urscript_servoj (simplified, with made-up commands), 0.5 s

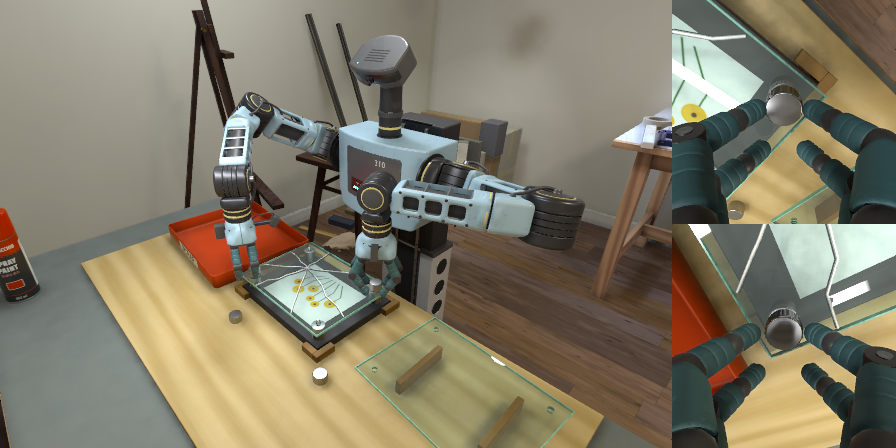R joints 121 9 -123 77 -52 74 168, 510 -29 83, 0 0 -100, 41 91 0, 32, tips 18 -25 130, 19 23 130, -19 22 130, -19 -24 131. L joints 114 70 -101 135 -76 92 -168, 340 225 84, 0 0 -100, -62 79 0, 26, tips 19 21 129, 19 -21 129, -19 -19 129, -19 18 129. Torso joints 724. Base. Camera 871 707 613, -58 -67 -47, -74 67 -2
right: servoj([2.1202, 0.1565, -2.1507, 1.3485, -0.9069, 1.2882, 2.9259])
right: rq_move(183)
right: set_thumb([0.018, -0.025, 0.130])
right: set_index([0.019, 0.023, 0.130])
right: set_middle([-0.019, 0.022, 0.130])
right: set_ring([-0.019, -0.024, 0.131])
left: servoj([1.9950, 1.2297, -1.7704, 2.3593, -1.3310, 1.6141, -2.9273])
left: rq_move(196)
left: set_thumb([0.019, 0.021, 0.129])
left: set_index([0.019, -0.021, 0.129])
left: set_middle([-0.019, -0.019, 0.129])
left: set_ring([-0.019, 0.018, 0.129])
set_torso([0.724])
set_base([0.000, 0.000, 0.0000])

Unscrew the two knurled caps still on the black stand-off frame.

right: servoj([2.1182, 0.1575, -2.1522, 1.3508, -0.9087, 1.2845, 2.9258])
right: rq_move(184)
right: set_thumb([0.019, -0.020, 0.131])
right: set_index([0.019, 0.019, 0.131])
right: set_middle([-0.019, 0.020, 0.131])
right: set_ring([-0.019, -0.020, 0.131])
left: servoj([1.9923, 1.2304, -1.7719, 2.3604, -1.3347, 1.6120, -2.9290])
left: rq_move(183)
left: set_thumb([0.019, 0.020, 0.131])
left: set_index([0.019, -0.020, 0.131])
left: set_middle([-0.019, -0.019, 0.131])
left: set_ring([-0.019, 0.020, 0.131])
